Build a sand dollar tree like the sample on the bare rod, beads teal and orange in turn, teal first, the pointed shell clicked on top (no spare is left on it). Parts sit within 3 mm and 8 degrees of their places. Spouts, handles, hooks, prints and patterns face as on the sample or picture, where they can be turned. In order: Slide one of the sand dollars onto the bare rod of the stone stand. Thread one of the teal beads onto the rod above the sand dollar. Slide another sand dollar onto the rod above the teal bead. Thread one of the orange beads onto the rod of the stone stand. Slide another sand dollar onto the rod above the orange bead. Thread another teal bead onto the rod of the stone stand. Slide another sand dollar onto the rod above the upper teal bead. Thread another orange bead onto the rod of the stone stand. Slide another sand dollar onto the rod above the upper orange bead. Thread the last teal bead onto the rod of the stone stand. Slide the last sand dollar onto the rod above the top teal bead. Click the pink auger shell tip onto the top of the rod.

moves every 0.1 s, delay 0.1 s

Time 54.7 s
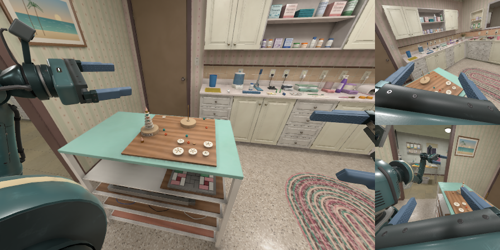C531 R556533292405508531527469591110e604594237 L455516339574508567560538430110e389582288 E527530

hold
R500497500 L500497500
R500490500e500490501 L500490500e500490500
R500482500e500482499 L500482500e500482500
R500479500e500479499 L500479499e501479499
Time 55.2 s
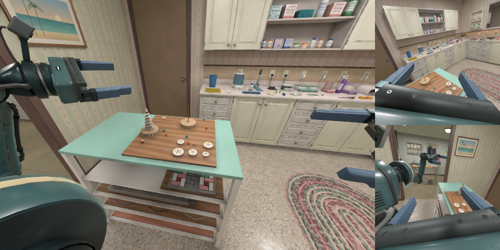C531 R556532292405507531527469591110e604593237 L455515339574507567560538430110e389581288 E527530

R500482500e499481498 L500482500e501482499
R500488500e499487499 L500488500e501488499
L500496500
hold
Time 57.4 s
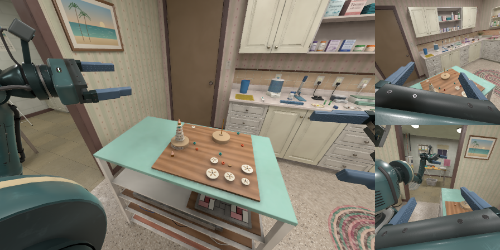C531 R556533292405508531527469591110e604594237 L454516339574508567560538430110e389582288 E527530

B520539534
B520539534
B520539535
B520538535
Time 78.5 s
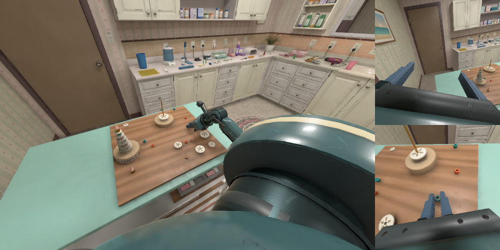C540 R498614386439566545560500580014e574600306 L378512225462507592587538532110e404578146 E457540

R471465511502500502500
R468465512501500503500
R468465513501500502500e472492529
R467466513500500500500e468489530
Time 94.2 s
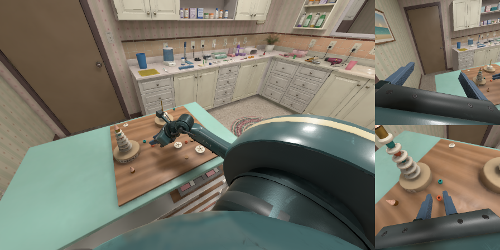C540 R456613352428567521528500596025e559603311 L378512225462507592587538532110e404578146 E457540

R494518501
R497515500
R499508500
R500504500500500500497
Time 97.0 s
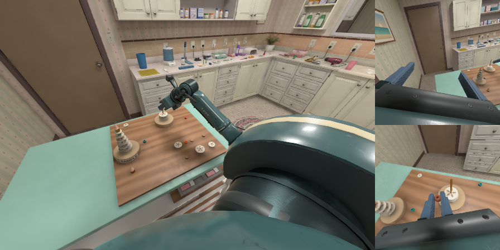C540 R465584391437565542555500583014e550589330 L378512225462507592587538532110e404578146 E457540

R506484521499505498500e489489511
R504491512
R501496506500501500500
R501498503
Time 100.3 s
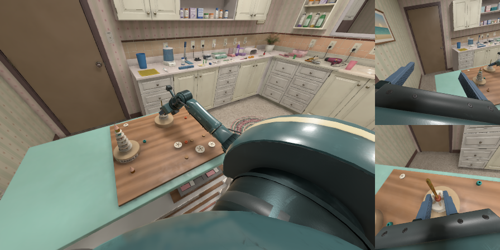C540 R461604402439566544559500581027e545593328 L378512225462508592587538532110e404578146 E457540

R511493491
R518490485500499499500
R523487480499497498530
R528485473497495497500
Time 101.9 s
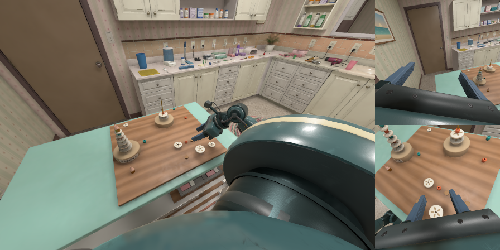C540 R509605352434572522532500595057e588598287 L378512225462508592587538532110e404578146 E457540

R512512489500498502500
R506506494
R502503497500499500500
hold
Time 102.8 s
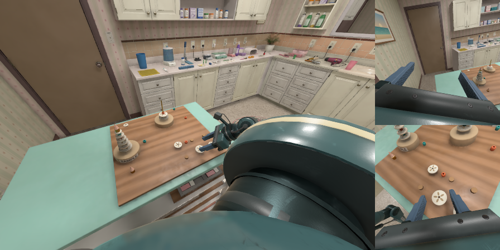C540 R515611345431570519528501596057e589598274 L378512225462508592587538532110e404578146 E457540

R494511502
R493516502500500500497
R495518501
R497514501
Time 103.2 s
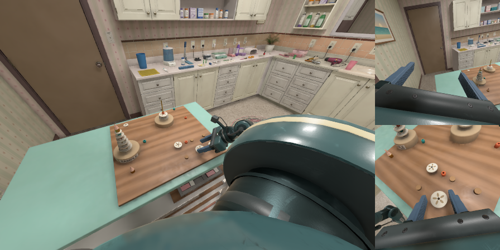C540 R513616346431570519528501596053e588599274 L378512225462508592587538532110e404578146 E457540

R499508500
R500504500
R501503500
hold
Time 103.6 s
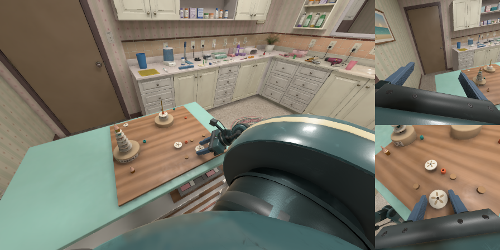C540 R512619346431570519528501596053e587600273 L378512225462508592587538532110e404578146 E457540

hold
R500500500500500500497
hold
R500500500500500500497
R500500500500500500497
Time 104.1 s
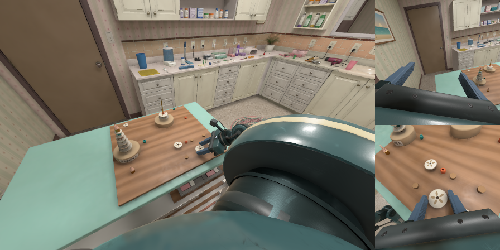C540 R512620346431570519528501596048e587600273 L378512225462508592587538532110e404578146 E457540

R500500500500500500497
R500500500500500500497
R500500500500500500497
R500500500500500500497
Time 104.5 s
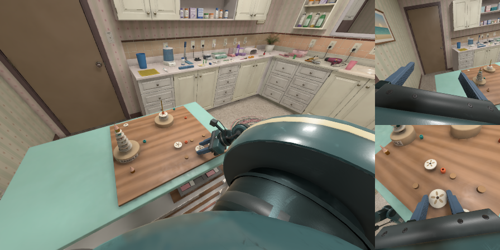C540 R512620346431570519528501596044e587600273 L378512225462508592587538532110e404578146 E457540

hold
R500500500500500500497
R500499500
R500494500500501500500
R499487501
R494480507501503500500
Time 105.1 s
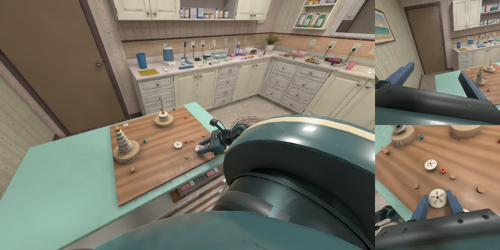C540 R512619346431570520528501596043e587600273 L378512225462508592587538532110e404578146 E457540

R487475514501504501500
R480474523501506503500
R475475530501508504500e483506536
R472476533502509504500e479506538
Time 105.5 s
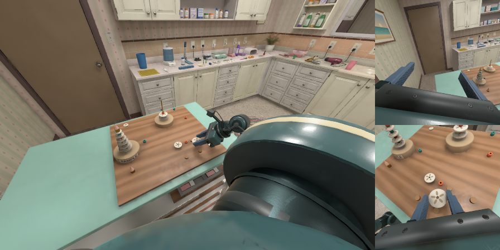C540 R507609352431568525534500594043e585600283 L378512225462508592587538532110e404578146 E457540

R471477533502509504500e478503538
R471477533502509503500e477500538
R471478533501508503500e475497539
R470478534500508501500e472492542
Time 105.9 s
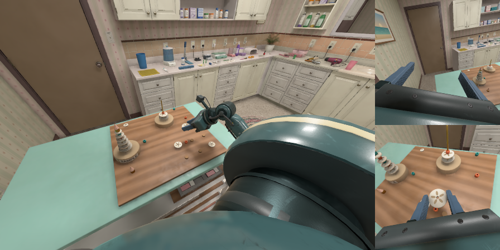C540 R493597369432564537548500588043e573601304 L378512225462508592587538532110e404578146 E457540

R471478534499509498500e469487545
R471478534498509497500e465483544
R471478533498509496500e462482540
R472479531498508497500e462481534
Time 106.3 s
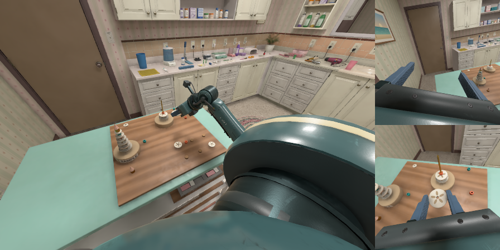C540 R480588384439566544559500581043e558594323 L378512225462508592587538533110e404578146 E457540

R476482527498507497500e465482527
R483488519499505498500
R490493510499502499500
R495497505500501500500
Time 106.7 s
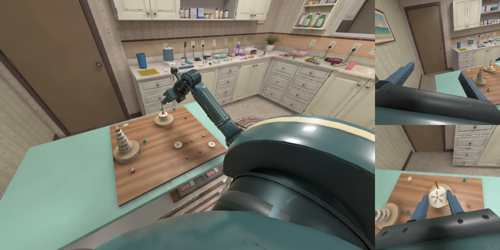C540 R471581394446570548566500575043e547588332 L378512225462508592587538533110e404578146 E457540

R498499503500501500500
R499500501
hold
hold
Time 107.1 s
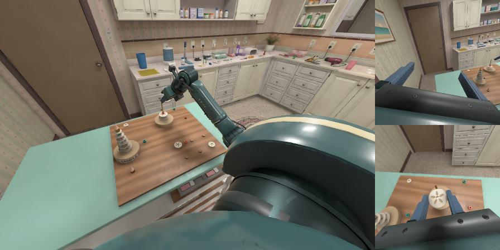C540 R470580395447570548567500574043e546588332 L378512225462508592587538532110e404578146 E457540

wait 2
R495501503
R490501507
R486501511
R483502513
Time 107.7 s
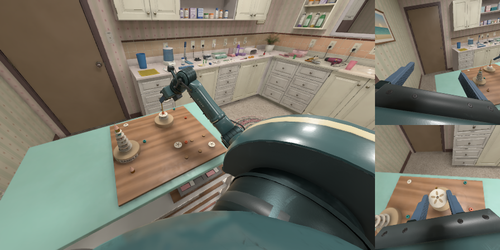C540 R467580397447570548567500574043e542587333 L378512225462508592587538532110e404578146 E457540

R486503512
R491504508
R496506503
R499506501
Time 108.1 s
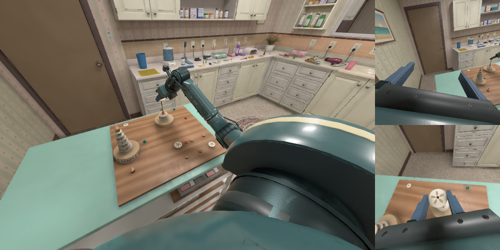C540 R462582401447570548567500574043e538585335 L378512225462508592587538532110e404578146 E457540

R500507500
R500506500
hold
hold
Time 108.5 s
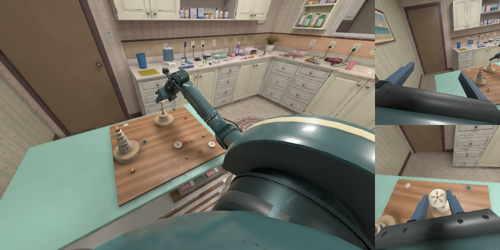C540 R461585402447570548567500574043e539586334 L378512225462508592587538532110e404578146 E457540

hold
R500506500
R500513500
R500523500e502511492
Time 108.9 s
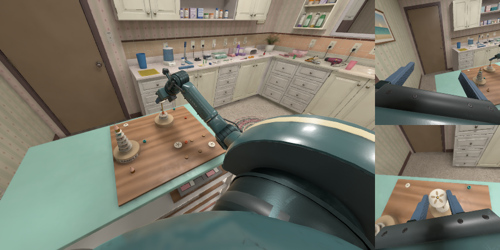C540 R461587402447570548567500574043e539588333 L378512225462508592587538532110e404578146 E457540

R500529500e503513489
R501530500e504512490
R501526500
R500517500
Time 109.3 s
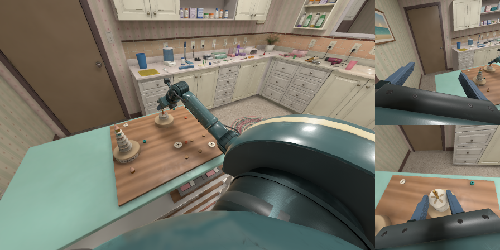C540 R462597402447570548567500574043e540592330 L378512225462508592587538532110e404578146 E457540

R500508500
R500504499
R500502499500500500515
R500501500
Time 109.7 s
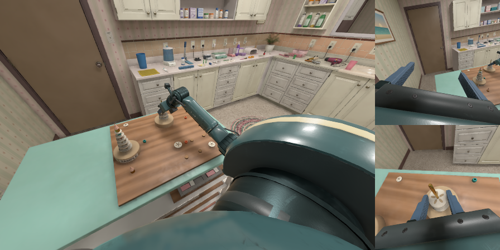C540 R462602402447570548567500574043e541593328 L378512225462508592587538532110e404578146 E457540

hold
hold
hold
hold
R504497496
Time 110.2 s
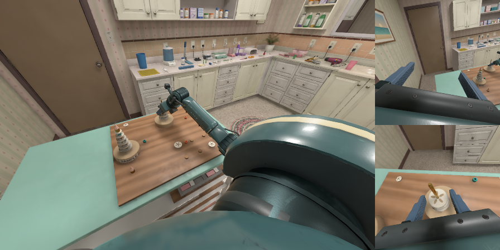C540 R461602402447570548567500574058e541593328 L378512225462508592587538532110e404578146 E457540

R508494491500499500500
R511492484500498500500
R509491476500497500470
R497493468501493501500
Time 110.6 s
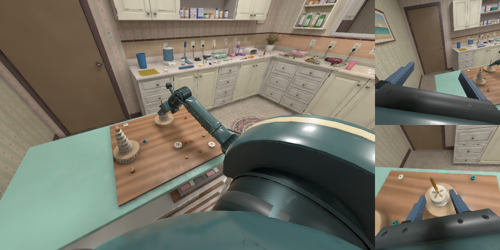C540 R464600398446570547566500575058e545594327 L378512225462508592587538532110e404578146 E457540

R483498462501490502500
R475505459501488502500e497511489
R473510459501488501500e495512487
R474515461501488502500
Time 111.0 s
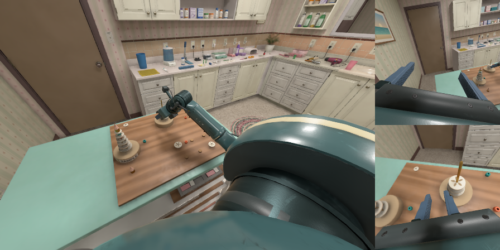C540 R459599382439568541555500583028e548598323 L378512225462508592587538532110e404578146 E457540

R475519463500488502500
R477521466500489501500
R480519470501491501500
R486514479501493501500
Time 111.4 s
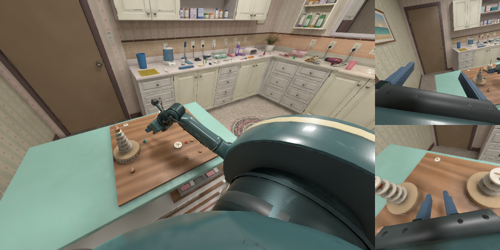C540 R447608364431566529538500592028e546603316 L378512225462508592587538532110e404578146 E457540

R492508488500496501500
R497505495
R499503497500499500500
hold
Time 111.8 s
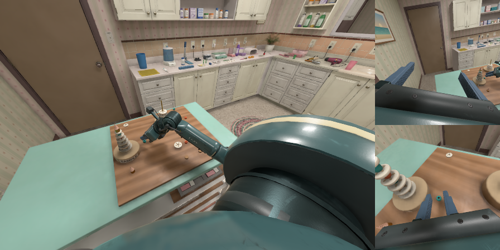C540 R444611359429565526534500594028e546604315 L378512225462508592587538532110e404578146 E457540

hold
hold
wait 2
R496505502500500500497
R493511503
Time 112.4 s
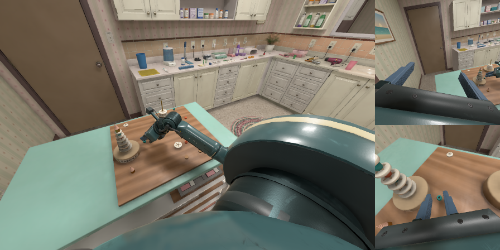C540 R444612359428565525533500594028e546604315 L378512225462508592587538532110e404578146 E457540

R493517502
R495518501
R497514501
R499508501
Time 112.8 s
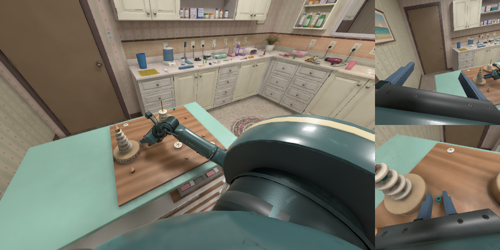C540 R441619360428565525533500594025e545605313 L378512225462508592587538532110e404578146 E457540

R500504500500500500497
R500503500
hold
hold
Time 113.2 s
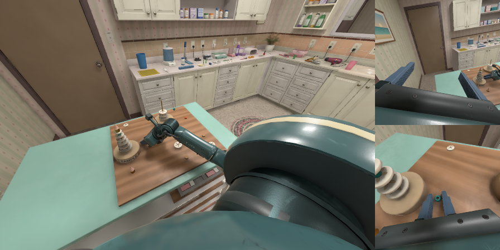C540 R441621360428565525533500594022e545606313 L378512225462508592587538532110e404578146 E457540

R500500500500500500497
hold
R500500500500500500497
hold
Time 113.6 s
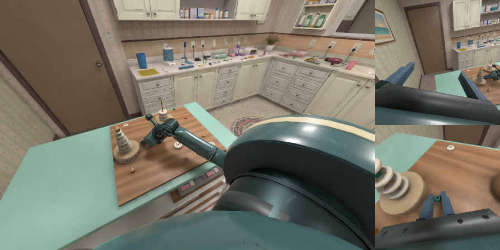C540 R441621360428565525533500594016e545606313 L378512225462508592587538532110e404578146 E457540

R500500500500500500497
hold
R500500500500500500497
hold
R500499500500500500497
R500494500
R501488501500501500500
R504480506500502500500e497498504
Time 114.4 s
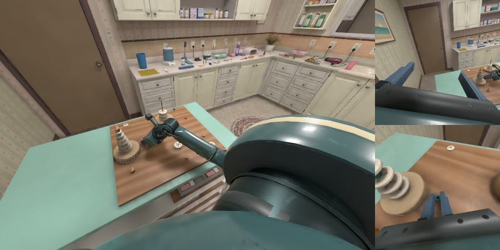C540 R441619360428565525533500594014e544605314 L378512225462508592587538532110e404578146 E457540

R508474512500503500500
R513471520500505500500
R518469527500506500500
R521471530500506500500
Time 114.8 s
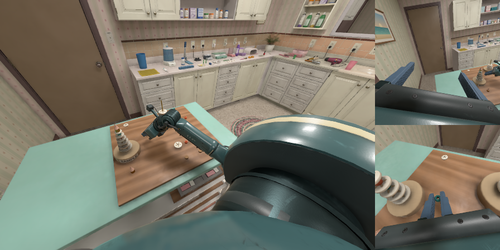C540 R446607367430565530539500592014e545602319 L378512225462508592587538532110e404578146 E457540

R521471531500507500500
R522471532500507500500
R522471532500507500500
R522472532500507500500
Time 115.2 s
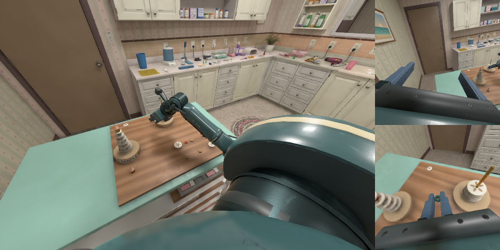C540 R455594381434565537548500588014e547595326 L378512225462507592587538532110e404578146 E457540

R521472532500507500500e498486513
R519474530500507500500
R517478525500506500500
R513484518500504500500
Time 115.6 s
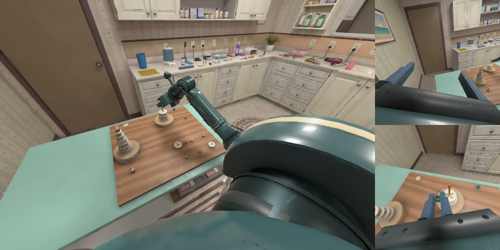C540 R463584393437565542556500583014e546590330 L378512225462507592587538532110e404578146 E457540

R507491510500502500500
R503496505
R501498503
hold
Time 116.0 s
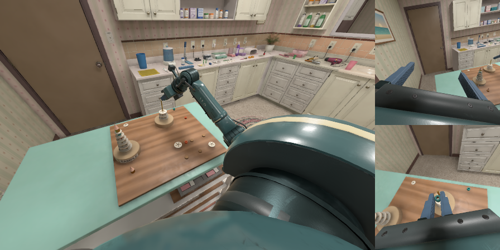C540 R467579398439565545559500581014e546587333 L378512225462508592587538532110e404578146 E457540

hold
hold
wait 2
R495501503
R489502506
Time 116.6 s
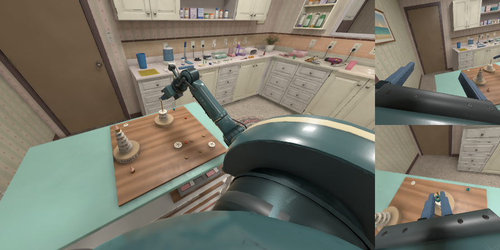C540 R467579399439565545559500581014e546587333 L378512225462508592587538532110e404578146 E457540

R487503508
R488504508
R493506505
R498507501
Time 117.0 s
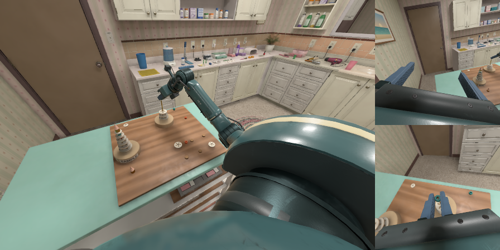C540 R461581402439565545559500581014e541586334 L378512225462508592587538532110e404578146 E457540

R500508500
R500510500
R500520500
R500529500
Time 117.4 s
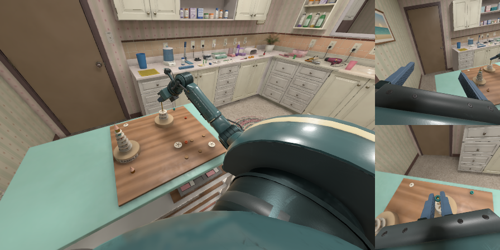C540 R461587402439565545559500581014e542588332 L378512225462508592587538532110e404578146 E457540

R500531500e503514489
R500528500
R500519499
R500509500
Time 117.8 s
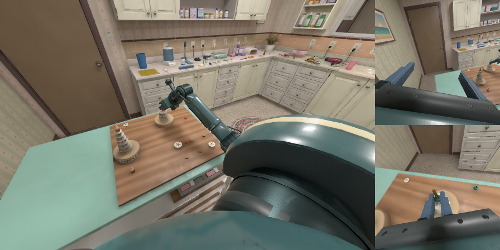C540 R461598402439565545559500581014e544592329 L378512225462508592587538532110e404578146 E457540

R500504500
R500502500500500500514
R500501500
hold
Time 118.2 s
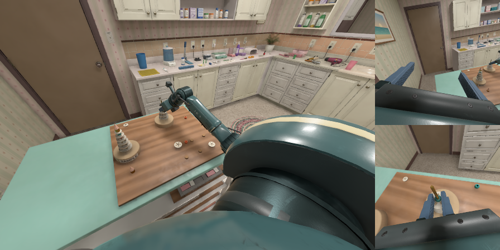C540 R461599402439565545559500581022e544593328 L378512225462508592587538532110e404578146 E457540

hold
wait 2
R505498496
R510495492
R515490487
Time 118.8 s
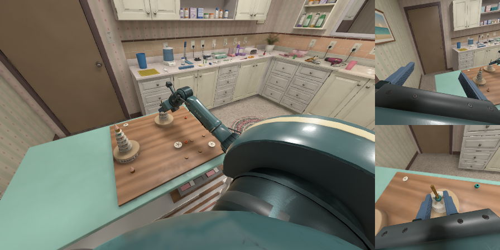C540 R462599401439565545559500581028e545593328 L378512225462508592587538532110e404578146 E457540

R519487481499500499524
R520485472497500496500
R519485465496499494500e516497497
R519491459494499492500e515498497
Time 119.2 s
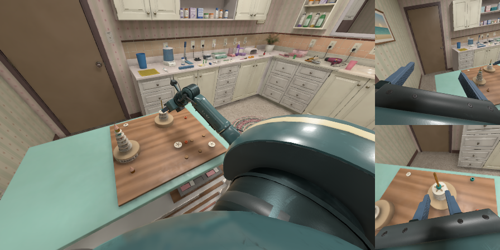C540 R470594393441567544559500581041e553593326 L378512225462508592587538532110e404578146 E457540

R519499457494499492500e517499495
R518508457e522506484
R518516458500499500500e528513471
R517524459501499503500e532518460
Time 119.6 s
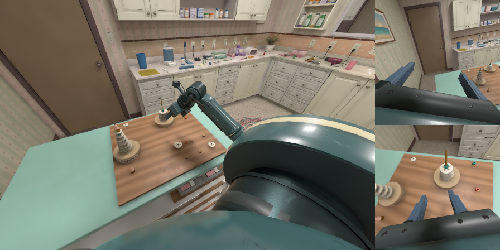C540 R478593374447575539558499581052e561594322 L378512225462508592587538532110e404578146 E457540

R516528463502499504500e531518453
R514530467503499504500e528515450
R512529472503499504500
R509521480
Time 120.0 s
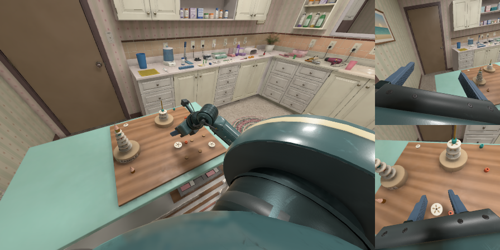C540 R485604358442571540557500582052e574601303 L378512225462508592587538532110e404578146 E457540

R505512489501500501500
R502506495
R501503498
hold
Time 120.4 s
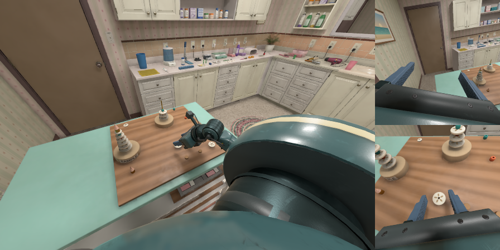C540 R488611352440568542557500582052e579603292 L378512225462508592587538532110e404578146 E457540

R500501500
hold
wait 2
R497505502500500500497
R494511504
